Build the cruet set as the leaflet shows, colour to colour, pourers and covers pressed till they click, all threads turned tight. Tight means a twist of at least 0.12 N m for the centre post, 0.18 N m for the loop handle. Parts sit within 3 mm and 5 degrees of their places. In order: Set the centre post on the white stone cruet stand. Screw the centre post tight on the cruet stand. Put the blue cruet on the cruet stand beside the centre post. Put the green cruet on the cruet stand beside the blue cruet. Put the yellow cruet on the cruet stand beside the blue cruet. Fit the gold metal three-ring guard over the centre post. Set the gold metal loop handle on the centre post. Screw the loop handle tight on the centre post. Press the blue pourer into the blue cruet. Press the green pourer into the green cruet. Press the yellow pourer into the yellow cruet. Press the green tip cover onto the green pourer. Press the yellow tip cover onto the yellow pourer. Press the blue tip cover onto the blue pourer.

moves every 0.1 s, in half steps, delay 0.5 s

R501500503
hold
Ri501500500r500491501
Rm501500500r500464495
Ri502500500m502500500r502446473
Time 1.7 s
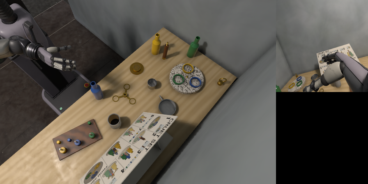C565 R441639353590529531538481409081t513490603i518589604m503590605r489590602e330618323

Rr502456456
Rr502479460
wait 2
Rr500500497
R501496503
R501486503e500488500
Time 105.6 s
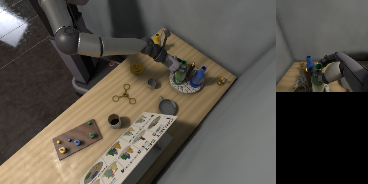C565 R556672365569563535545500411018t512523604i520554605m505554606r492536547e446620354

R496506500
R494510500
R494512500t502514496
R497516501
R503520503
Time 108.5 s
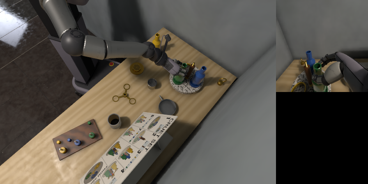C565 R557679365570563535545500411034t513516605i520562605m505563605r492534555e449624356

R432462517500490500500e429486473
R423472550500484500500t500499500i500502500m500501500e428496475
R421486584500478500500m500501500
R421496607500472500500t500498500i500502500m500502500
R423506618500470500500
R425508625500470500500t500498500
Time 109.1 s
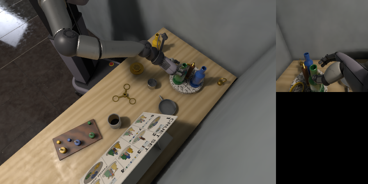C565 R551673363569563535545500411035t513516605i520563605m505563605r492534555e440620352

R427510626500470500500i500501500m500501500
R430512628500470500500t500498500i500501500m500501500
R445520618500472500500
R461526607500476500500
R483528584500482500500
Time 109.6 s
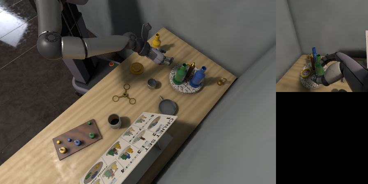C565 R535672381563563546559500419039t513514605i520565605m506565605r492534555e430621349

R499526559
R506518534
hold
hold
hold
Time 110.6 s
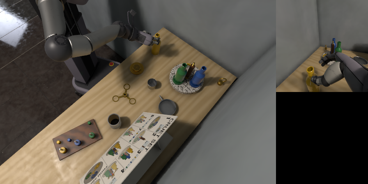C565 R524678410552563558575500434041t513512605i520566605m506566605r492534555e436625350

R522524527i500498500m500498500
R519522524t500508499i500495500m500496499r500500499
R513514518t500502500i500499500m500499500r500500501
Rt500507499i500496500m500496499r500500499
Rt500498500i500499500m500500501r500500501
Rt500502500i500496500m500496500
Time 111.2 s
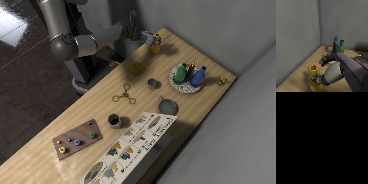C565 R528683414551563558575500434035t513516605i520564605m506563605r492534555e443628353

Rt500503500i500495500m500496500
Rt500503500i500495500m500494500
Rt500504500i500495500m500495500
Rt499499500i500495500m500495500
Ri500494500m500501500
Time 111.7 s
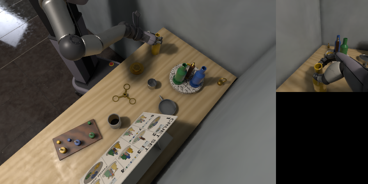C565 R530685417551563558575500434027t513521604i520560605m506560605r492534555e445629354

Rt500505499i500498499m500497499r500500499
Rt501512497i499498498m499496498r500500498
Rt501515496i499497498m499494497
Rt501510498m500495498r500500497
hold
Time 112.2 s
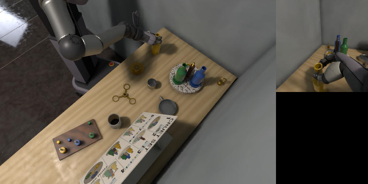C565 R530685417551563558575500434021t513521605i520554606m506555606r492534556e445629354

Ri500495499r500500498
Rt501510497r500500498
hold
Rm499494498r500500498
hold
Rr500500498
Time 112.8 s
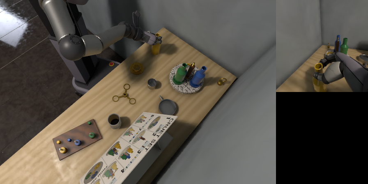C565 R530685417551563558575500434019t513523604i520554605m506555605r492534552e445629354

R499496502
R500484500r500501498
R503468499500502500500t501511498
R514450490500514500500
R526440482500526500500r500501499
R543440471500538500500t501512497i499494499
R554448460500546500500t501513496i499494498m500493498r500501499
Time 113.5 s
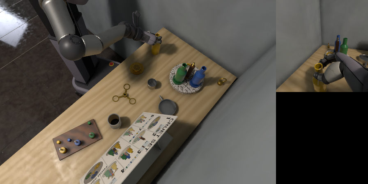C565 R530685416551563558575500434018t513523604i520554605m505554605r492534548e445629354

R560456454500548500500t501514496i499493498e541488522
R563464451500550500500e544496525
R565466452500550500500m500493497e549492529
R565468452500550500500e551494534
R565466452498550499500
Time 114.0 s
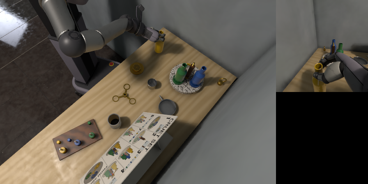C565 R536675412561563549562500422018t513523604i520553605m505554605r492536547e449623355

R565466452498550499500
R565468452500550500500
R567468453500550500500
R568472451500550500500
R568478451498550499500
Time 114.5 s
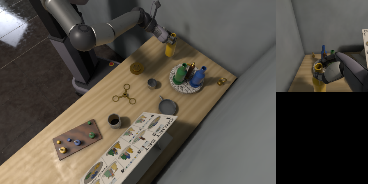C565 R549668400573563525533500405018t513523604i520553605m505554605r492536547e458622361

R561496457498546499500
R552514464500538500500
R532528478501526498500
R515532489
R504532495
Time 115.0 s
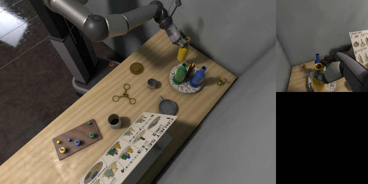C565 R563663389577563499499500400018t513523604i520553605m505554605r492536547e470621372

R500528500498502499500
R499528502
R499526502
hold
R497508501
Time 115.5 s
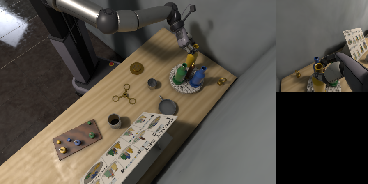C565 R570668383576563485481500402018t513523604i520553605m505554605r492536547e476624381

hold
hold
hold
R499500504t503514496
R500504504
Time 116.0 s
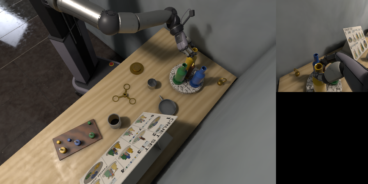C565 R570672383576563485481500402018t513523604i520553605m505554605r492536547e477627382

R502508505
R503510503
R503512503
R501516503
R504520501
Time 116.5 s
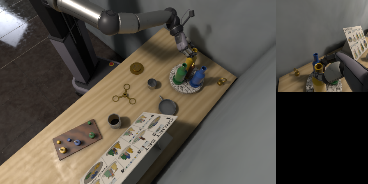C565 R570673383576563485481500402018t514523604i520553605m505554605r492536547e477627382

R505522498
R505516498
hold
hold
Rt500514496i498493498
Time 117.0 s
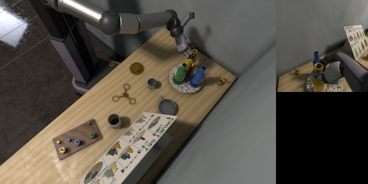C565 R571676383576563485481500402018t514523604i520553605m505554605r492536547e477629384

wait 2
Rt500511497i499495498m500495498
Rt500504499i500498499m500498499
Rt500499500i500501500m500501500
Rt500498500i500502500m500502500
Rt500497500i500503500m500503500
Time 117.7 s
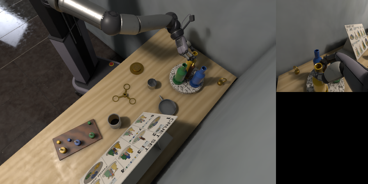C565 R572679383576563485481500402019t513523605i519554605m506555605r492536547e478630385

Rt500496500i500504500m500504500
Rt500494500i500507500m500506500r500499504
Rt500496500
Rt499498500r500499504
Rr500499505
hold
Rr500499504
hold
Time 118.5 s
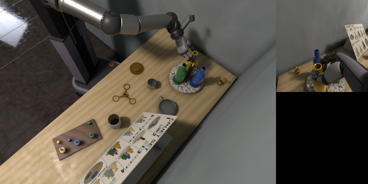C565 R572679383576563485481500402032t513516605i519561605m506561605r492535549e478630385

hold
R487488506e492500486
R476478508
R465468508
R461462507500500500500
R456456505502500505500
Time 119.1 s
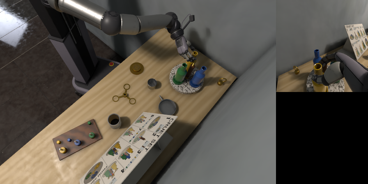C565 R572679383576563485481500402034t513516605i519563605m506562605r492534555e478630385

R448450497502500511500m500501500
R425458482503500520500
R401476467504500529500t500499500i500501500
R385502452506500534500
R378522443507500537500m500501500
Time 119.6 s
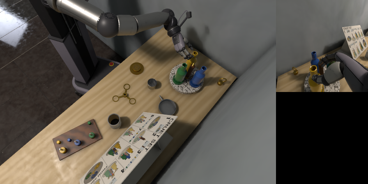C565 R566673384576563485481500402034t513516605i519563605m506562605r492534555e475627379

R378540439509500540500e419500431
R379550437509500540500t500499500i500501500e417504436
R380556438508500541500e419506444
R380556438507500539500m500501500e418510452
R382554438507500539500
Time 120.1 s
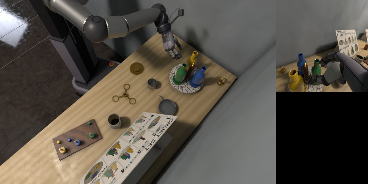C565 R548670377563576487481500402036t512515605i519563605m506563605r492534555e464621366

R382554438507500539500t500499500
R382556438507500539500
R382556438507502539500i500501500
R384562439507502539500
R390564441507500539500t500499500m500501500
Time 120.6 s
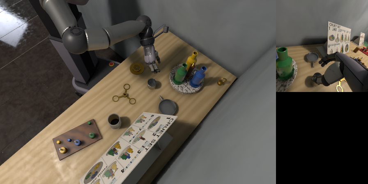C565 R523681364541591492481500402037t512514605i520564605m506565605r492534555e447622355

R402568448507500537500
R418570456507500533500
R443562470504500523500
R466550483501500513500
R483532494
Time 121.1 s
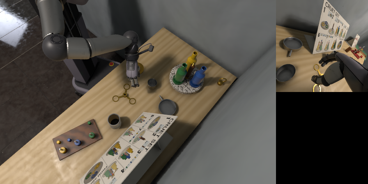C565 R499693352516599497481500402039t512514605i520565605m506565605r492534555e432624349

hold
hold
hold
hold
R501512503m500499500
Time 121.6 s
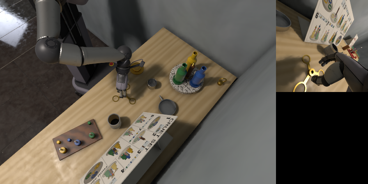C565 R487705346501600500481500402040t512513605i520565605m506566605r492534555e428626349

R503524503t500503500i500498500m500497500
R503534503t501505500m499498500
R502536501t500504500i500497500m500497500
R502532501t500503500i500499500m500498500
R499528502t500507499i500496500m500495499r500500499
R499518502t500502500i500499500m500499500r500501500e501516503
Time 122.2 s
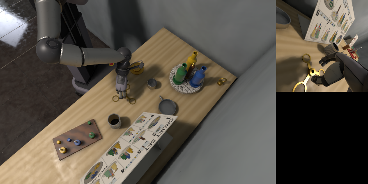C565 R487707346500600500481500402040t512513605i520565605m506565605r492534555e429627349

Rt500507499i500497500m500497500r500500499e497512501
Rt500497500i501500500m500501500r500500501
Rt500502500i500497500m500497500
Rt500503500i500496500m500495500
Ri500496500m500496500
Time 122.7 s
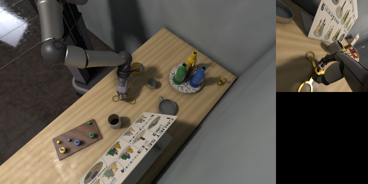C565 R487714346500600500481500402028t513520604i520561605m505560605r492534555e432629350

Ri500496500m500495500
Rt500504500i500496500m500501500
Ri500496500
Rt500504500i500495500m500501500
Rt500505500i500499500
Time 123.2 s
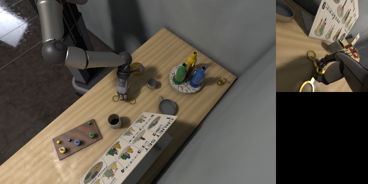C565 R488714346501600500481500402023t513522604i520557605m505557605r492534556e431630350

Rt500505500i500501500
Rt500502500i500498500m500499500
Rt501506498i499494499m500497499r500500499
Rt501512496i499491498m500494498r500500497
Rt501515495i498491497m499493497
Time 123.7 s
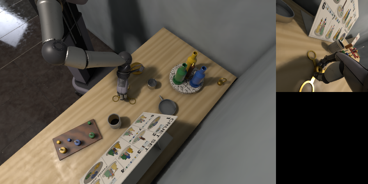C565 R488714346501600500481500402019t512524605i520554606m506557605r492534556e431630350

hold
Rt501515495r500500498
Rr500500498
Rr500500498
hold
Rr500500498
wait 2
R497488501r500501498e491502496
R497470501e481500495
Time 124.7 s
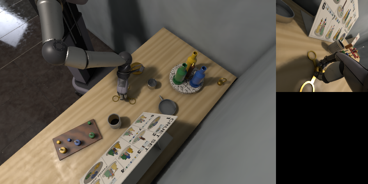C565 R488714346501600499481500402015t512526604i519551605m505555605r492534550e431630350

R499446502500490500500e469490492
R499426502500478500500
R500410504500466500500i499492498r500501499
R500402504499458502500
R502396505500454500500
R503396508500454500500
R503396510500454500500
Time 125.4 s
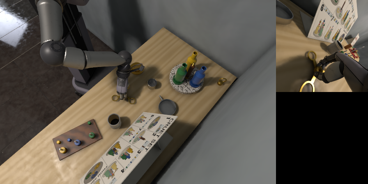C565 R487709346500600500483500401015t512526604i519552605m505555605r492535548e427629349

R505396510500452500500
R508396514500452500500
R511396517500452500500
R514400525500452500500
R518402530498452499500
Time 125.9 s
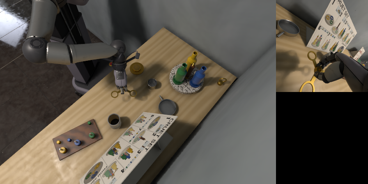C565 R488690346500600500512500401015t512526604i520551606m505555605r492536547e414623348

R524404537498452499500
R527406540499452502500
R529408543500454500500
R529408543500454500500
R529408543500452500500
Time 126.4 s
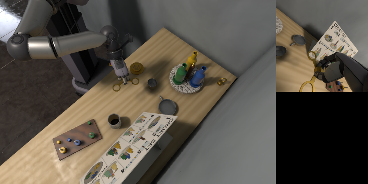C565 R490670349500600500544500410015t512526604i520551606m505555605r492536547e406621348

R527408542500452500500
R526408540500454500500t501514496i499491497m501495499
R523412536500458500500
R517424528500468500500
R511442521500480500500
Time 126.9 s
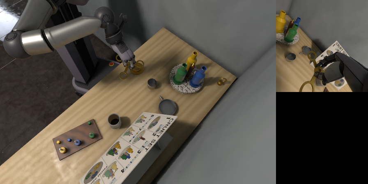C565 R495652357500600500570500429015t512526604i520551606m505555605r492536547e408617348

R506464513
R503482508
hold
hold
Rt503514496m499493498
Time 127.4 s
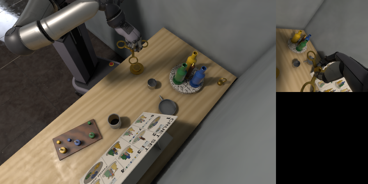C565 R500635364500600500587500451015t511526604i520551606m506556605r492536547e412612348

hold
B501500501
B506496506
B516489517
B527482529
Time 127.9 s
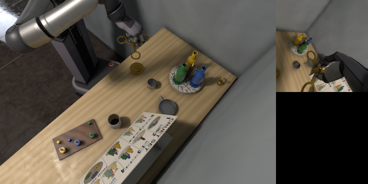C565 R500632364500600500589500454015t511526604i520551606m506556605r492536547e413612348

B537476539
B546471547
B551468553
B553467555
B552468554
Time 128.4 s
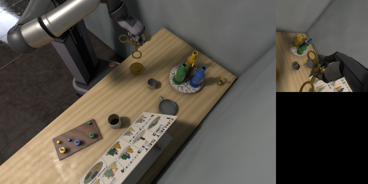C565 R505631364501600500590499457015t512526604i520551606m505555606r492536547e422612343

B548470550
B541474544
B532479535
B522486523
B510493511
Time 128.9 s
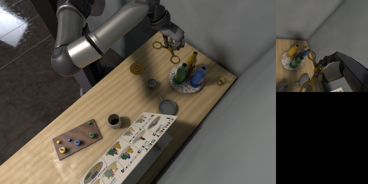C565 R543632359500600500597500474015t512526604i520551606m505555606r492536547e466612323

hold
hold
hold
hold
hold
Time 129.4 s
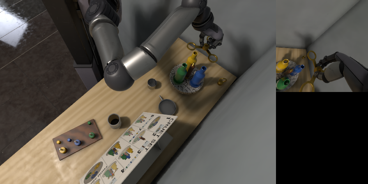C565 R570632361500600500599500487015t512526604i520551606m505555606r492536547e492611316

hold
hold
R499488504
R500482506500498500500
R501490509500494500500
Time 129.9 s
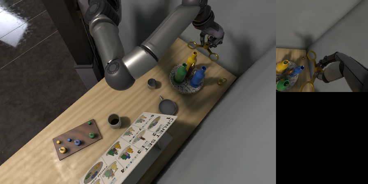C565 R569632361500600500599500487015t512526604i520551606m505555606r492536547e492612316

R501510515500490500500
R501538520500484500500
R502564522500478500500
R503590525500470500500
R504608529500464500500
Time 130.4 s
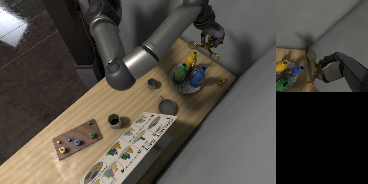C565 R569631361500600500599500487015t512526604i520551606m505555606r492536547e492611316

R503618531500462500500
R503620531500460500500
R502612524500464500500
R502598518501468498500
R500576511501478498500
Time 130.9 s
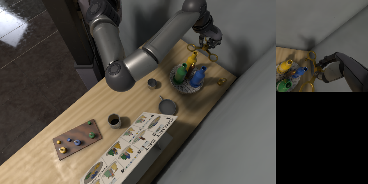C565 R570641365500600500600500501015t512526604i520551606m505555606r492536547e491614315

R499554508
R498532506500494500500i498491496
hold
hold
hold
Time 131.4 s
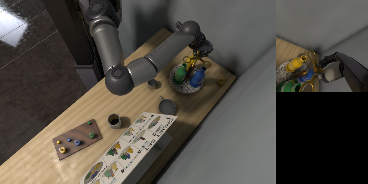C565 R571664370500600500597500526015t512526604i520551606m505555606r492536547e491618315

hold
hold
hold
R501498503
hold
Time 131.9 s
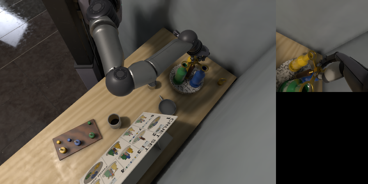C565 R570670370500600500596500530015t512526604i520551605m505555605r492536547e491619315

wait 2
R498504506496500499500
R496512509493500495500
R495520509
R495524507
R497530503498500499500
R499532502
R499532502
R499528502
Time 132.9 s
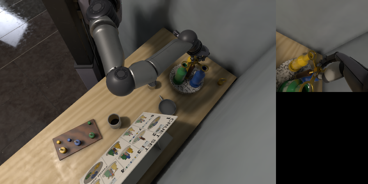C565 R570671371501600498596500530015t512526604i520551605m505555605r492536547e492619315

R499520502
R499510502
hold
hold
hold
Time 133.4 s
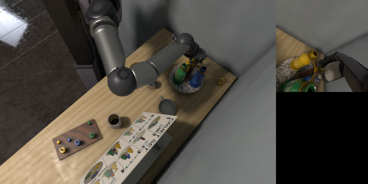C565 R570677371502600497596499530015t512526604i520551605m505555605r492536547e492620316

Rt502511497i499494498m500495498
Rt501504499i500498499m500498499
Rt500499500i500501500m500501500
Rt500498500i500502500m500502500
Rt500497500i500503500m500503500
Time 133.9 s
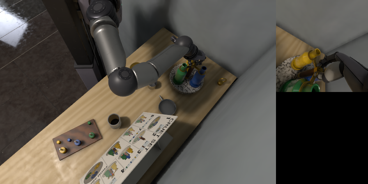C565 R570679371502600497596499530015t512526604i520551605m505555605r492536547e493620316

Rt500496500i500504500m500504500
Rt500496500i500505500r500499504
Rm500501500
Ri500503500r500500505
Rr500499505
hold
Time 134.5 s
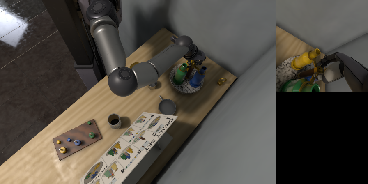C565 R570679371502600497596499530022t512522605i520554605m505559606r492536547e493620316

Rr500499503
hold
hold
R499490502
R499480502
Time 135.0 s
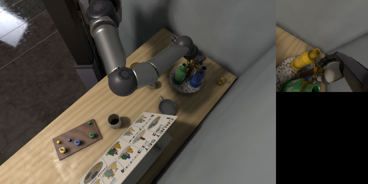C565 R570679371502600497596499530027t512519605i520559605m505560606r492534554e493620316

R499466504
R499458504
R499460504
R499466502
R499478502
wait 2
